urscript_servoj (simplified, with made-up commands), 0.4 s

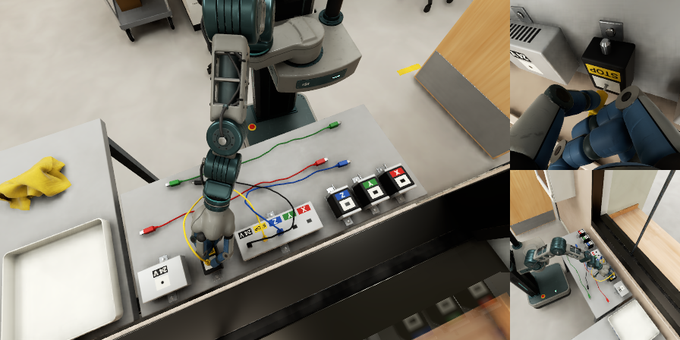R joints 84 -61 46 92 8 -4 -73, 627 -452 69, 60 -41 -69, 64 76 11, 7, tips 0 -5 156, -17 0 122, 0 21 159, 23 0 94. Torso joints 518. Base. Camera 692 -316 717, -38 7 -92, 27 96 -4
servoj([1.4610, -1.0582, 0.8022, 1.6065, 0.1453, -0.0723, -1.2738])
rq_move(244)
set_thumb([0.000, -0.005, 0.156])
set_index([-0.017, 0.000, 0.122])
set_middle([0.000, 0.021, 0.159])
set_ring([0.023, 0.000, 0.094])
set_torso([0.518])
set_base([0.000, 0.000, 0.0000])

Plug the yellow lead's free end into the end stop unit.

servoj([1.4541, -1.0448, 0.8367, 1.5939, 0.1405, -0.0926, -1.2756])
rq_move(255)
set_thumb([0.000, 0.009, 0.148])
set_index([-0.025, 0.000, 0.108])
set_middle([0.000, -0.002, 0.147])
set_ring([0.023, 0.000, 0.098])
set_base([0.000, 0.000, -0.0001])
